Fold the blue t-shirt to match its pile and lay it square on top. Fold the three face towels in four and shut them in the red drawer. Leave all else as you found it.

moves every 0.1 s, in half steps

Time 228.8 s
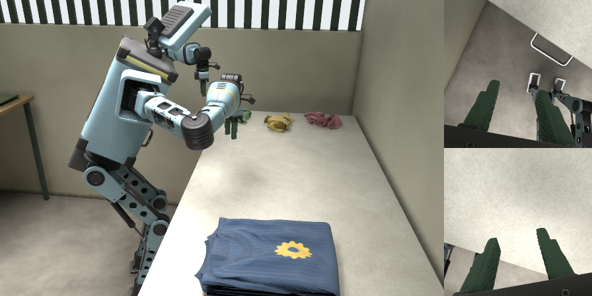C524 R508645605500600500543500410044e479612537 L475645754500600500518500402044e420602806

hold
hold
hold
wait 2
L517498502500502500500
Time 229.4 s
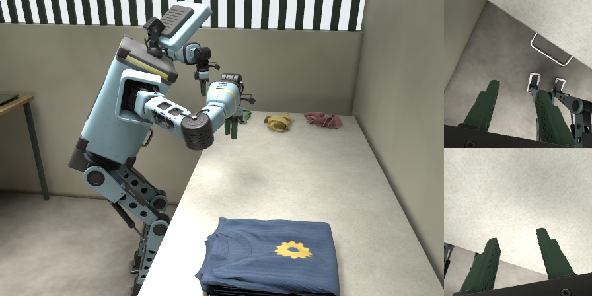C524 R508645605500600500543500410044e479612537 L475645754500600500518500402044e420602806

L535496507500504500500
L550496508500504500500
L560496511500506500500
L574494514500508500500
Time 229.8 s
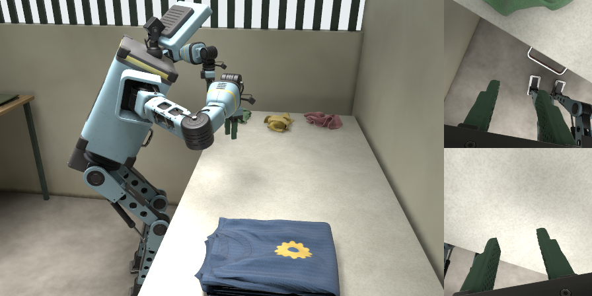C524 R508645605500600500543500410044e479612537 L485644756500600500514500401044e427602804

L583492514500508500500
L587492514500508500500e557492478
L585492515503508499500
L577492513503508499500
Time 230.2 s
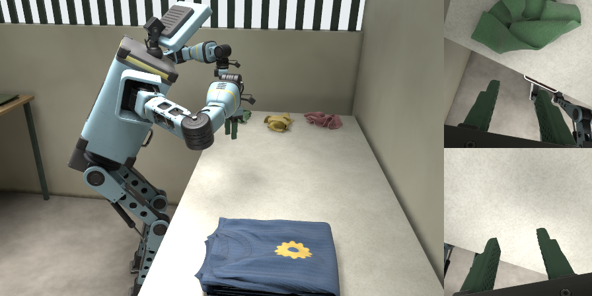C524 R508645605500600500543500410044e479612537 L503643760500600500508500400044e440601799

L566494512500506500500
L553496510500506500500
L541496508501504498500
L523498503
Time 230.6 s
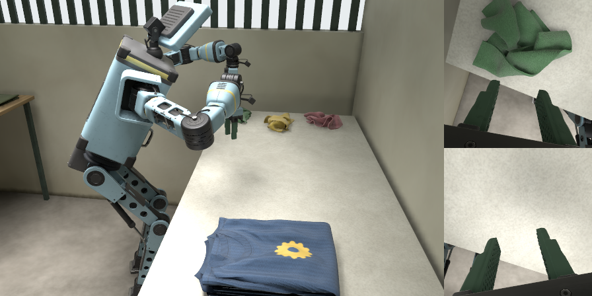C524 R508645605500600500543500410044e479612537 L514642762499600500504500400044e448600795

hold
L500500500
hold
L499502502500500500504
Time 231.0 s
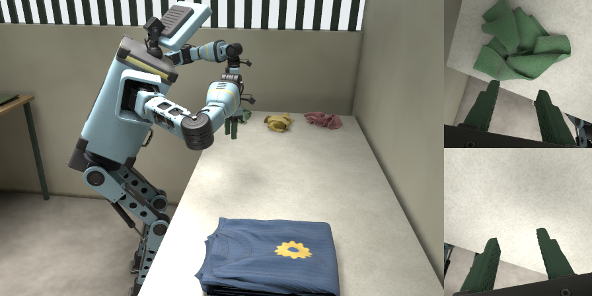C524 R508645605500600500543500410044e479612537 L516641762500600500504500400044e449600794

L500512509497504501500
L500524518496506500500
L499536527496508500500
L500546534493510501500
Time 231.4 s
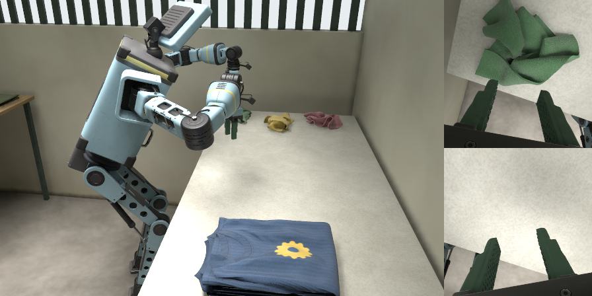C524 R508645605500600500543500410044e479612537 L516647766500600497499497400048e447603796

L499554540492512503500
L498558542493512501500e484516509
L499556540493512501500
L499548536491510500500
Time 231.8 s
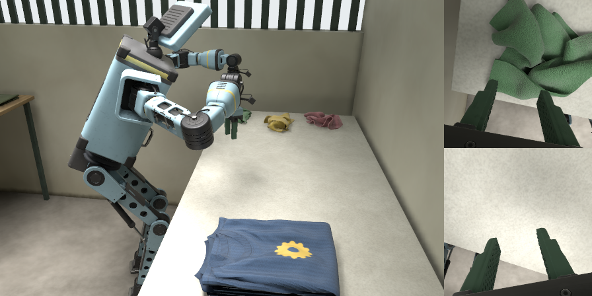C524 R508645605500600500543500410044e479612537 L516659775498600491490491401048e443607798

L498542529493508501500
L499530522496506500500
L501516512498504499500
hold
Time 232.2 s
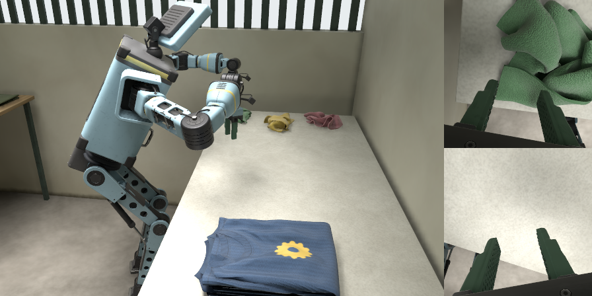C524 R508645605500600500543500410044e479612537 L516665779498599488486488402048e442610798

hold
hold
hold
L500506500
L497514501497500501500
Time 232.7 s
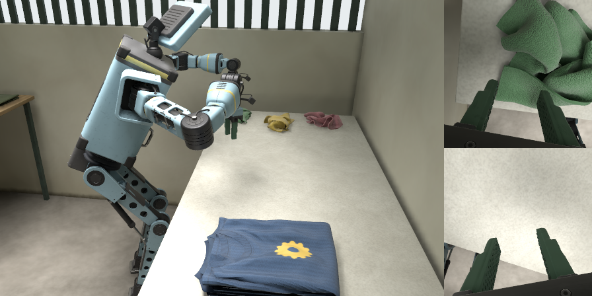C524 R508645605500600500543500410044e479612537 L516666779498599488486488402048e442610798

L497520501
L498522504496500500500
L498528504496500500500
L498532504495500502500
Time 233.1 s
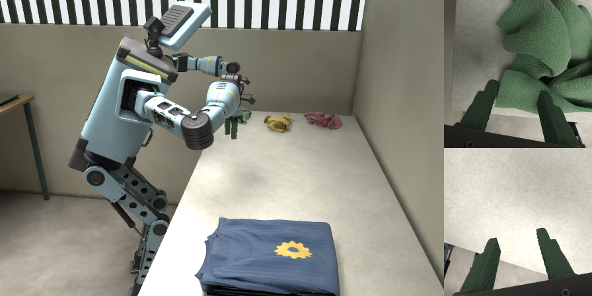C524 R508645605500600500543500410044e479612537 L515670780498599485486485402048e441612798

L499532502
L498532499497500501500
L498530499
L498526499
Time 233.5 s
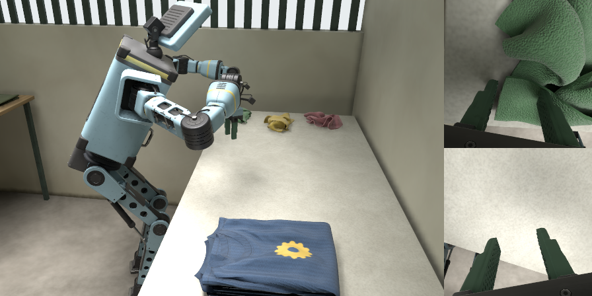C524 R508645605500600500543500410044e479612537 L515678780497598483487482402048e441615798

L500520500
L500516500
hold
hold
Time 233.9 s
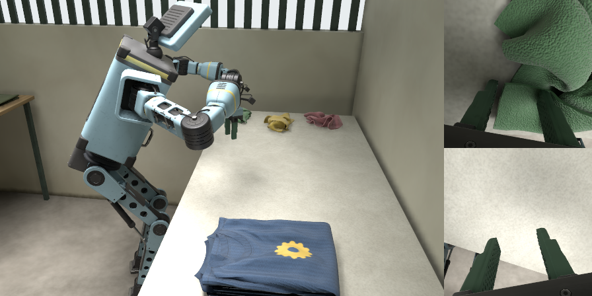C524 R508645605500600500543500410044e479612537 L515680780497598483487483402048e441616798

hold
L498500499500500500497
L499500497
L500500496500500500497
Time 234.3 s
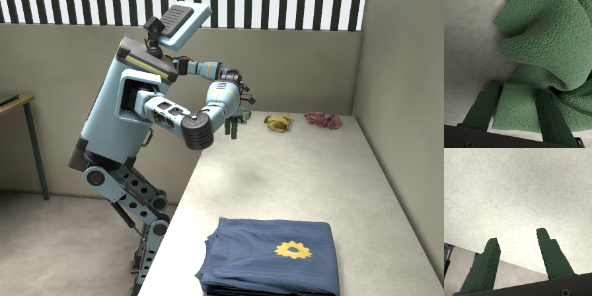C524 R508645605500600500543500410044e479612537 L515680779497598483487483402042e441616798

L500498496
L498498495500500500497
L498498495
L500500496500500500497e502492501
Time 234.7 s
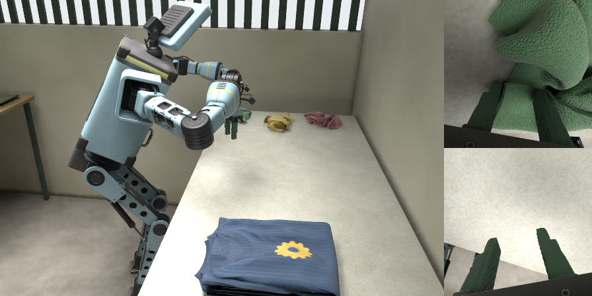C524 R508645605500600500543500410044e479612537 L515680778497598483487483402039e441616798

L500500496
L500498496500500500497
L498498495
L498500495500500500497
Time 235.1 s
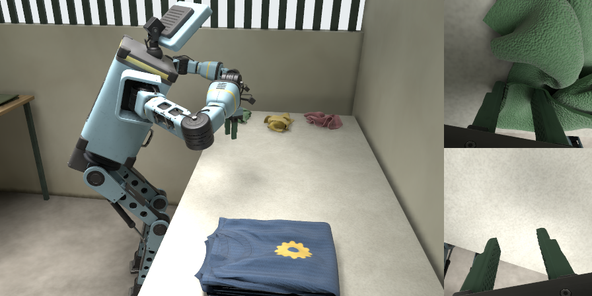C524 R508645605500600500543500410044e479612537 L515680777497598483487483402030e441615798

L500500496
L499500497500500500497
hold
L500500500500500500497
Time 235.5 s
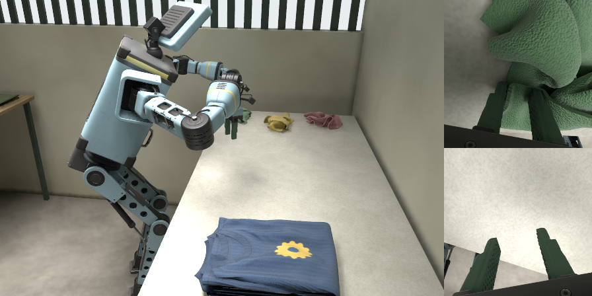C524 R508645605500600500543500410044e479612537 L515680777498598483487483402025e441615798

hold
L500500500500500500497
L500500500500500500490
L501500498500500500490
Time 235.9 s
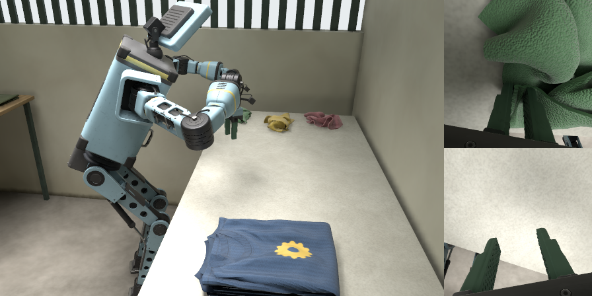C524 R508645605500600500543500410044e479612537 L515679777498598483487483402012e441615798

L499500497500500500493
L499500497500500500494
L499500497
hold
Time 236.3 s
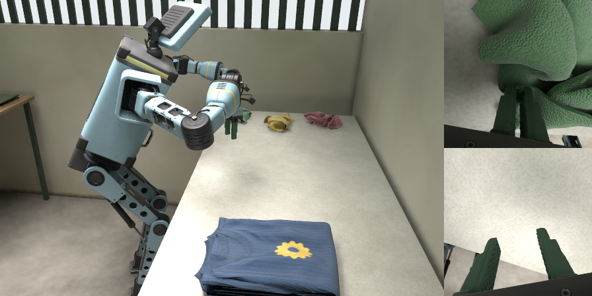C524 R508645605500600500543500410044e479612537 L515679776498598483487483402007e441615798

L499502497
hold
hold
hold
L501482498503500499500
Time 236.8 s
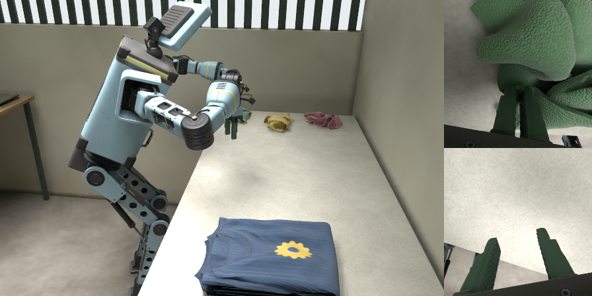C524 R508645605500600500543500410044e479612537 L514679776498598483487483402007e441615798

L502464496
L503454495503500499500
L502452492504500500500
L502450492505500498500
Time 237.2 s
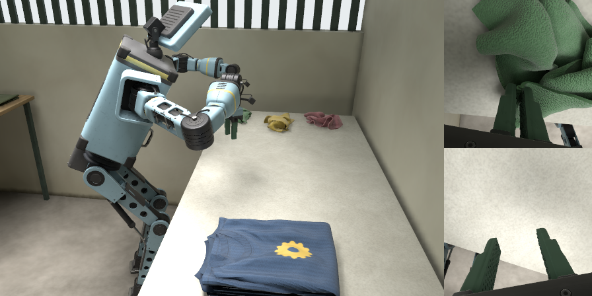C524 R508645605500600500543500410044e479612537 L515672775498599485486485402007e441612798

L502446492505500498500
L501440489504500500500
L503434486505498498500
L502430483504496497500e503468499
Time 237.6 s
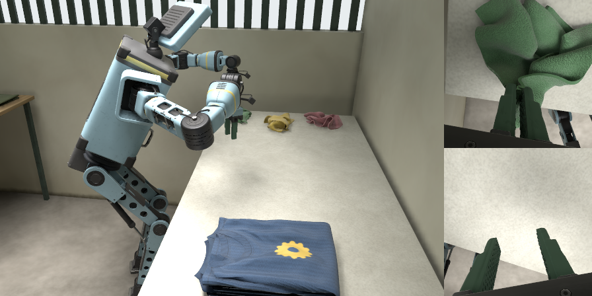C524 R508645605500600500543500410044e479612537 L515660773499599488487488402007e442608798

L501424480500496496500
L502416474499494493500
L501414469499492493500
L501408464499492493500
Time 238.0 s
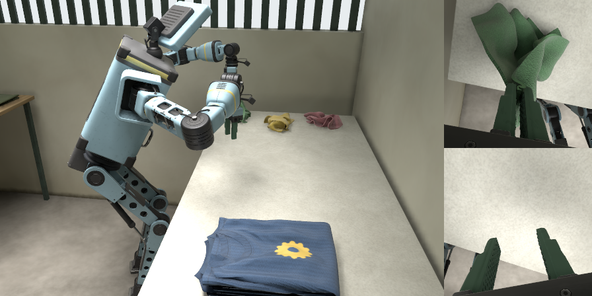C524 R508645605500600500543500410044e479612537 L515640767504599489491490401007e443601798

L500404462499492493500
L498402456499492493500e515458490
L498402452499492493500e512454486
L498404452498492490500
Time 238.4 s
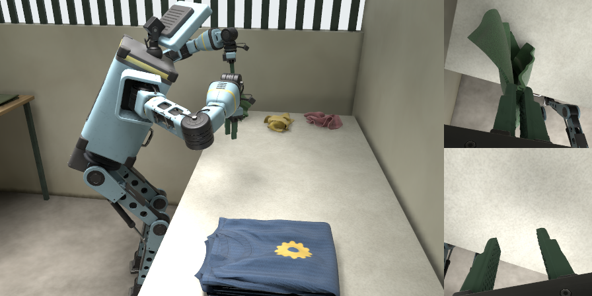C524 R508645605500600500543500410044e479612537 L515619757510599489496489401007e446592795

L498406449498492490500
L497410446497490489500
L497414446493488487500
L497420446491488486500e507462483
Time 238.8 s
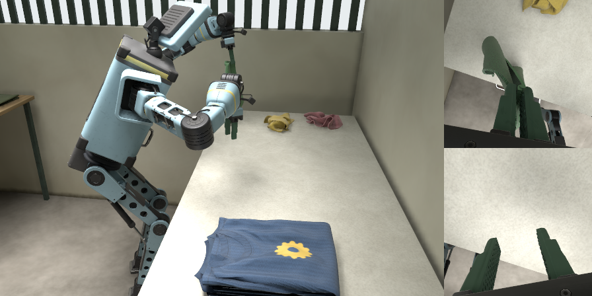C524 R508645605500600500543500410044e479612537 L514601747518598488501488401007e450584791

L495424445491490484500e505460482
L493430444491490484500
L493434444490490485500
L493442449490490485500
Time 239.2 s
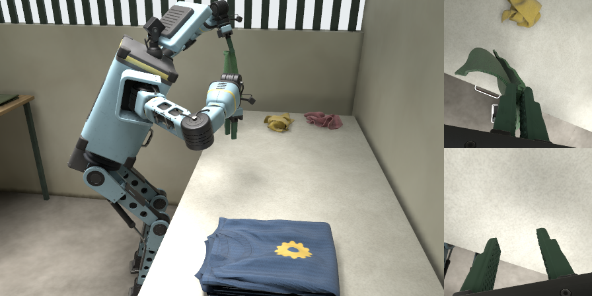C524 R508645605500600500543500410044e479612537 L513584734531593483508480402007e451577787

L494446452491492486500
L494452456492492489500
L493456458492492489500
L493462462494494490500
